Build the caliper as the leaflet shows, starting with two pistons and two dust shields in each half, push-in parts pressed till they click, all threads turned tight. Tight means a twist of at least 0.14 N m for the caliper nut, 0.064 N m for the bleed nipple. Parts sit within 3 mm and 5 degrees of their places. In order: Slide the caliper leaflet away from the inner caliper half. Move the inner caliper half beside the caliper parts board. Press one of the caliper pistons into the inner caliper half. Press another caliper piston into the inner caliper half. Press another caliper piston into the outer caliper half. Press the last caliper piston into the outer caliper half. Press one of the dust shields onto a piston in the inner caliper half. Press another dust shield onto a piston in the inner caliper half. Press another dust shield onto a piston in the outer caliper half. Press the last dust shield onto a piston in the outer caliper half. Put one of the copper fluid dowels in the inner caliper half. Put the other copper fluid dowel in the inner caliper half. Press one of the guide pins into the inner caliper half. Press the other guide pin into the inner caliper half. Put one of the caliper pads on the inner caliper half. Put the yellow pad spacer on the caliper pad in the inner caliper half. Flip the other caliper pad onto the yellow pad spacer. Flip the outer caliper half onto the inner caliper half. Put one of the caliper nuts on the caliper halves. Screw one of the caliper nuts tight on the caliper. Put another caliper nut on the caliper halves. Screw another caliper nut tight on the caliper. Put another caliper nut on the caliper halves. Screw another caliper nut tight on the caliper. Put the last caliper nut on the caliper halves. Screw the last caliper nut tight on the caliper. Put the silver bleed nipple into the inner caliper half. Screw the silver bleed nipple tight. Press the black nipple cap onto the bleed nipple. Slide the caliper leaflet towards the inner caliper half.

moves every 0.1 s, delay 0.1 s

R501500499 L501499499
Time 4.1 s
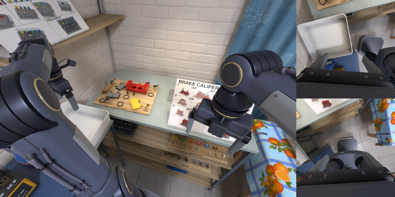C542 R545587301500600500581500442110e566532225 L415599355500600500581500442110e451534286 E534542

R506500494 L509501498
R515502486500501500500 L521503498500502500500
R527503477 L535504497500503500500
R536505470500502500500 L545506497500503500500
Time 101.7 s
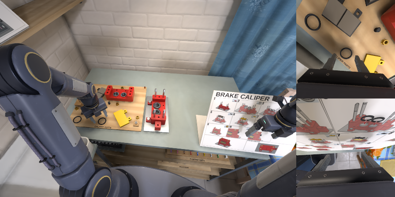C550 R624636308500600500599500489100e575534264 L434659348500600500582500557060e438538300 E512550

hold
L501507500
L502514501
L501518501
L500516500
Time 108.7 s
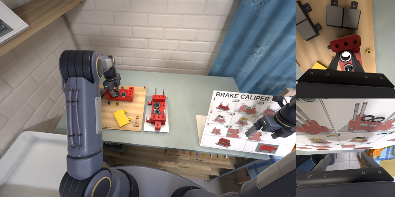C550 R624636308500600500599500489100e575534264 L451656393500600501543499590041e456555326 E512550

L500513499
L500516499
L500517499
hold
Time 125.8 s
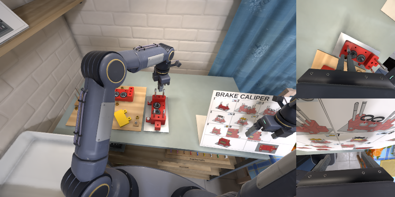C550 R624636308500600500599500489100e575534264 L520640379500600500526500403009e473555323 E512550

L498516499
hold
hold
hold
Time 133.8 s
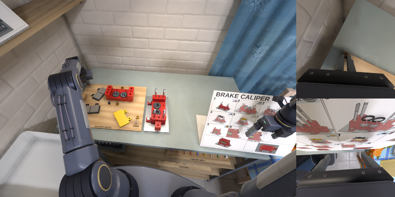C550 R624636308500600500599500489100e575534264 L396664425492596528597500526008e427583338 E512550

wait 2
L501487498
L504476494
L514475480
L524485464
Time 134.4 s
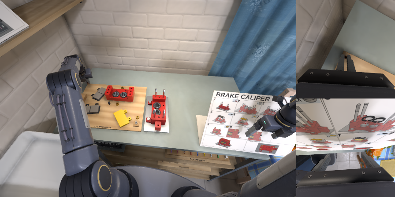C550 R624636308501600500599499489100e575534264 L398657421492595529597500526008e428575335 E512550

L529496456
L527506459
L518517474
L506523490
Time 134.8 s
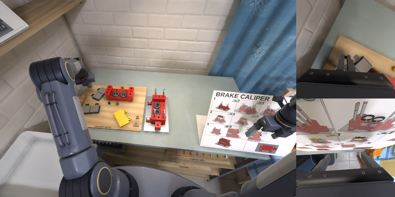C550 R624636308500600500599500489100e575534264 L407658407492595529597500526008e432560327 E512550

L500518499
L499507500
hold
L500499499
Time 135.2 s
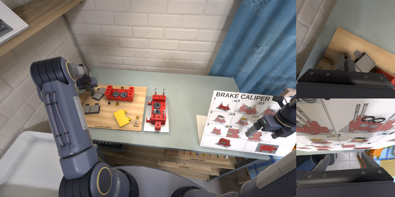C550 R624636308500600500599500489100e575534264 L408664406492596529597500526008e432563328 E512550

L500499499500500500517
hold
hold
hold
hold
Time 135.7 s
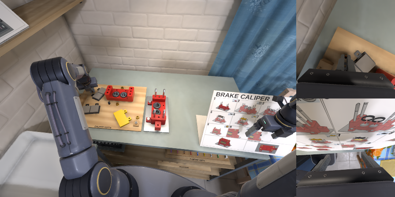C550 R624636308500600500599500489100e575534264 L408664406492596528597500526024e432563328 E512550

hold
hold
hold
L500493498498505500500
L501487497495511501500
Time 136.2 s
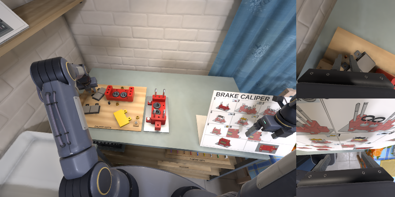C550 R624636308500600500599500489100e575534264 L408663406493596528597500523025e431563328 E512550

L501483497492517501500
L502484498490522501500
L500487499489525501500
L500489501489527500500
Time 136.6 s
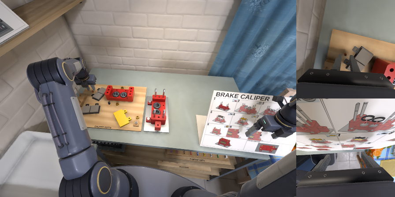C550 R624636308500600500599500489100e575534264 L408657406497599516600504494025e429564328 E512550

L499491501489526500500
L499493501489524500500
L500500500492518500500
L500506500495511500500
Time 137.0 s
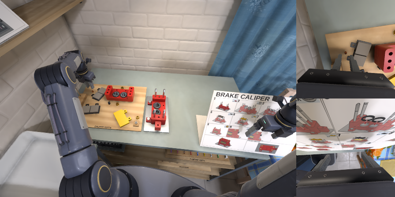C550 R624636308500600500599500489100e575534264 L408655406500600502592500462025e427572333 E512550

L499506499
hold
hold
hold
L501506499
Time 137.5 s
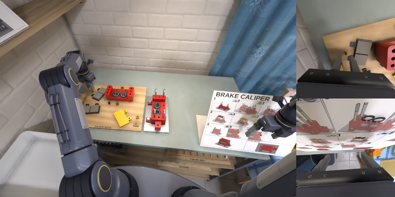C550 R624636308500600500599500489100e575534264 L408657406500600500591500458025e427574334 E512550

L501514499
L500518498
L500515499
L500509499
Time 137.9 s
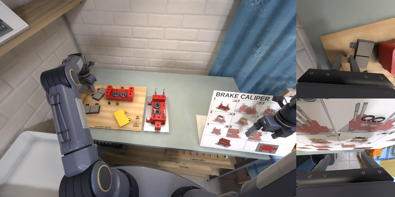C550 R624636308500600500599500489100e575534264 L408663406500600500591500458025e427577335 E512550

hold
hold
L500499499500501500476
hold
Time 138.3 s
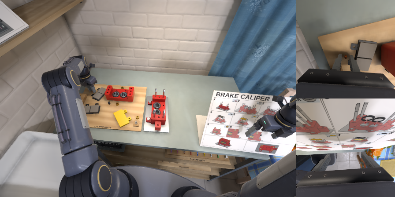C550 R624636308500600500599500489100e575534264 L408664406500600500591500458025e427577336 E512550

hold
hold
hold
hold
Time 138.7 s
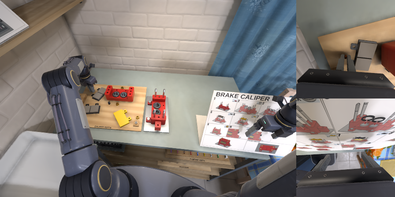C550 R624636308500600500599500489100e575534264 L408664406500600500590500457008e427577336 E512550

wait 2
L501486499
L503474498501502500500
L514466492501505500500
L529468483500508500500e515465484
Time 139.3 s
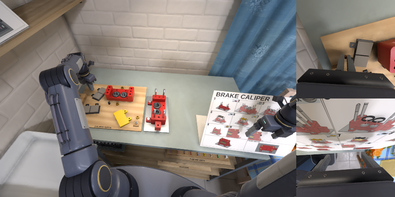C550 R624636308501600500599500489100e575534264 L411654405500600501588500453008e428571333 E512550

L541474477499510500500
L548480473499510500500
L550485472500510500500
L551485471500510500500
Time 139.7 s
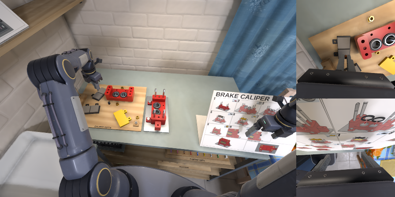C550 R624636308500600500599500489100e575534264 L428647395500600500582500443008e435556323 E512550

L550486471500510500500
L549486472499510500500
L550486472499510499500
L549485473500510499500
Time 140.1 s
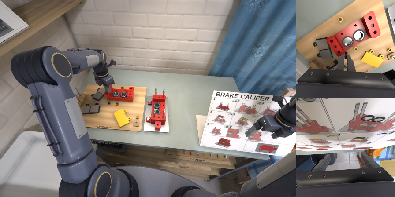C550 R624636308500600500599500489100e575534264 L448642383500600500573500431008e440546314 E512550

L550485472500510500500
L549486472500510500500
L550486472499510500500
L550485472499510500500
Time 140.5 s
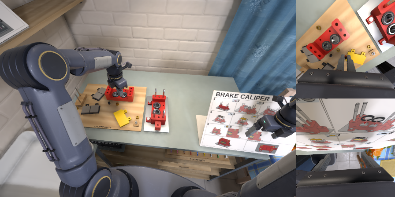C550 R624636308500600500599500489100e575534264 L469636371500600500562500421008e443540307 E512550

L550486472500510500500
L549486471500510499500
L548486472500510499500
L550485472500510500500
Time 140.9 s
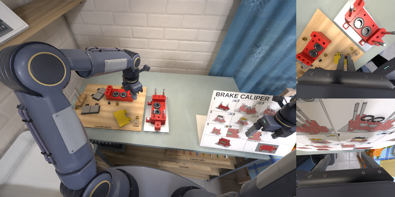C550 R624636308500600500599500489100e575534264 L489630360500600500550500413008e448537302 E512550

L550486472500510500500
L550488472499511500500
L547497474499511499500
L542509476500510499500
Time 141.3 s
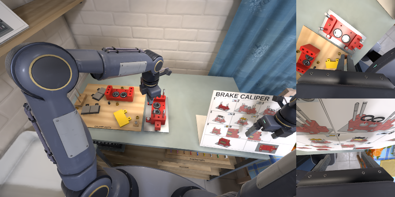C550 R624636308500600500599500489100e575534264 L509626348500600500536500407008e454537301 E512550

L527530484500508499500
L510545493500506500500
L500545498500504500500
L498532499500503500500
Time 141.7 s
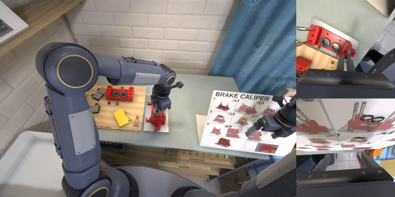C550 R624636308500600500599500489100e575534264 L516643344500600500527500404008e462540306 E512550

L498517499
hold
L499500500
hold
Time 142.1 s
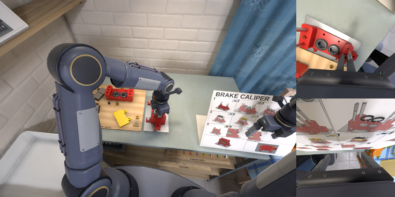C550 R624636308500600500599500489100e575534264 L516646344500600500526500403008e463541308 E512550

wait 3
L498500500
hold
hold
L499499499
hold
L499501499
L499503499
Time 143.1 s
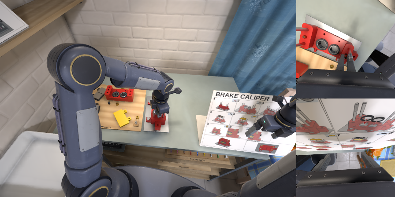C550 R624636308500600500599500489100e575534264 L516646344500600500526500403008e463541309 E512550

L499507499
L499510499
L499512499
L499513499
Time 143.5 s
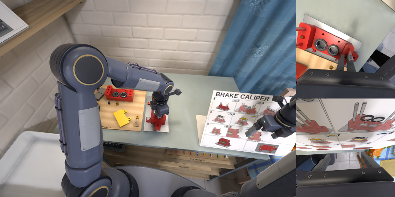C550 R624636308500600500599500489100e575534264 L516649344500600499526500403008e465542310 E512550

L499510499
hold
hold
L499508499500500500500
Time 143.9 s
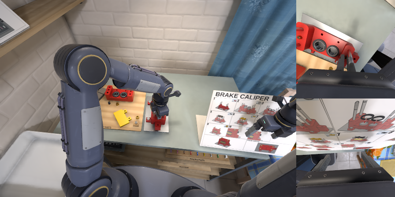C550 R624636308500600500599500489100e575535265 L516651344500600500526500403008e465543311 E512550

hold
L499506500500500500510
L499502500
L499500500
hold
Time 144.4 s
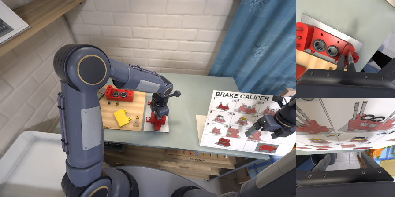C550 R624636308500600500599500489100e575535265 L516651344500600500526500403008e465543310 E512550

hold
hold
hold
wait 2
R499491499 L499488499500500499508
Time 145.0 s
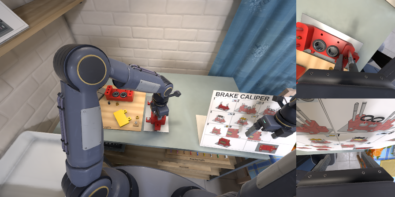C550 R624636308500600500599500489100e575534264 L516651344500600500526500403018e465543310 E512550

R499480499 L499475500
R499468499 L499458500
R499463499 L495452500
R499466499 L481455504
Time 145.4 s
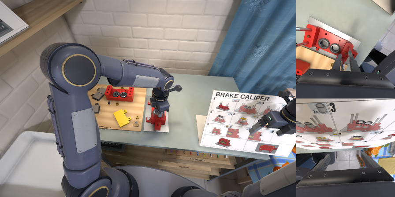C550 R624623308500600500599500489100e574533257 L514634344501600500526500403026e459539305 E512550

R499475499 L464468508
R499486500 L451482513
L446493514
L445498514500500501500
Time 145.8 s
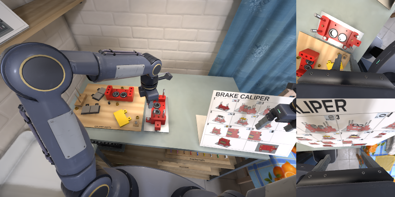C550 R624619308500600500599500489100e575532253 L498627350501600500526500403026e447536299 E512550

R499500499 L446498513
L445498514
L445498514
L444497514
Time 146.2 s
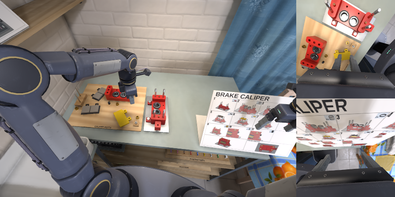C550 R624619308500600500599500489100e575532253 L475627356500600500526500403026e438536295 E512550

L446497514
L446498514
L445498514
L444497514
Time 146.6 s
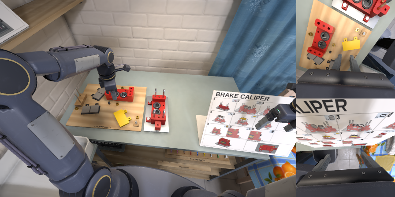C550 R624619308500600500599500489100e575532253 L450626364500600500526500403026e433536293 E512550

L445497514
L447498514
L450498513
L458498510
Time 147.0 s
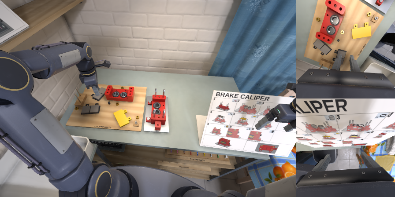C550 R624619308500600500599500489100e575532253 L432625369500600500526500403026e430538296 E512550

L469498507
L483499504
L494499501
hold
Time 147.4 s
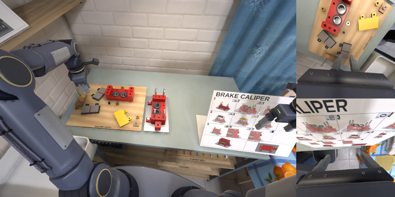C550 R624619308500600500599500489100e575532253 L423625372500600500526500403026e429540298 E512550

hold
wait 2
L501500499
R501500499 L502500499
hold
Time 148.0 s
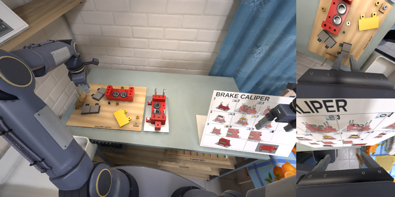C550 R624619308500600500599500489100e575532253 L423625372500600500526500403026e429540298 E512550

hold
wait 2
R500505499e498505502 L500504498e503504500
R500513499e498513502 L500513498e503512500
R499520499e499520501 L500520499e501520501
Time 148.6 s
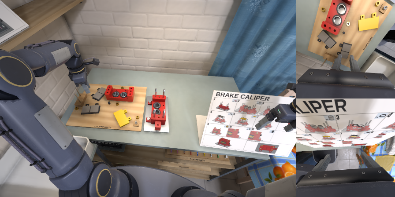C550 R624619308500600500599500489100e575533254 L423625372500600500526500403026e430541298 E512550

R500521499e500522500 L499521500e500522500
R500518498e500520500 L499517499e500520500
R500510498e500512500 L500510499e500512499
hold
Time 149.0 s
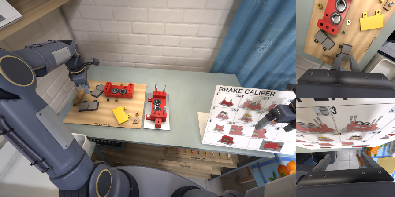C550 R624619308500600500599500489100e574532254 L423625372500600500526500403026e430540298 E512550

hold
hold
hold
L490499502
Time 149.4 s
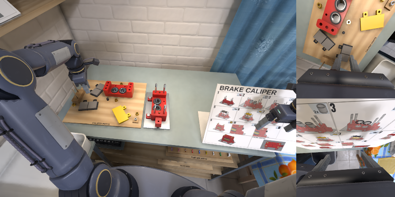C550 R624619308500600500599500489100e575532254 L423625372500600500526500403026e429540298 E512550

L479499505
L465499509
L456499511
L451498512
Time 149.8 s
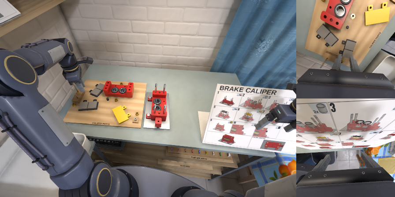C550 R624619308500600500599500489100e574532254 L411625376500600500526500403026e427543303 E512550

L453499512
L467504509
L480509505
L492508502
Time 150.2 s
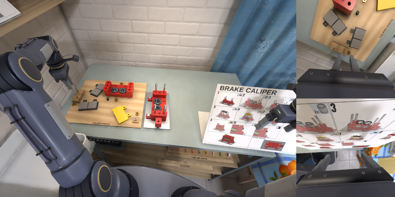C550 R624619308500600500599500489100e575532254 L396627380500600500526500403026e423548309 E512550

hold
hold
hold
L500508499
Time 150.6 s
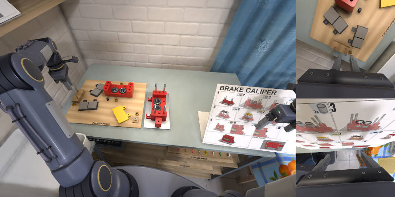C550 R624619308500600500599500489100e575532254 L396627380500600500526500403026e423549309 E512550

L500517499
L501522499
L501520499
L500512499
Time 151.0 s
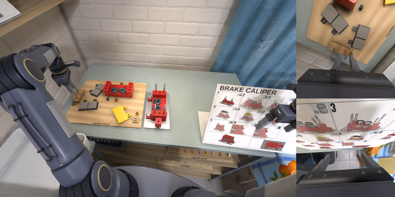C550 R624619308500600500599500489100e575532254 L396635380500600500526500403026e423550311 E512550

L500504499
hold
L501499499500500500474
L500499499
hold
